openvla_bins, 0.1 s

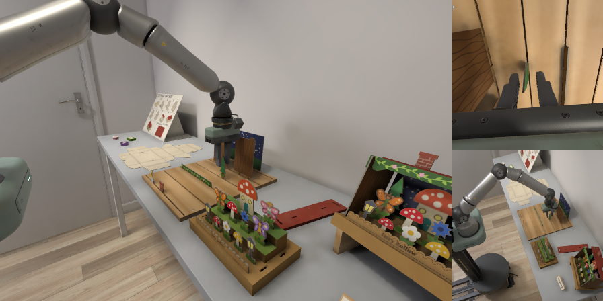R -11 37 709, 1 95 30, -80 19 -57, 25. Base. Camera 315, -1 -95 -30

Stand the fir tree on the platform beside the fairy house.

128 128 128 128 128 128 57 128 128 128
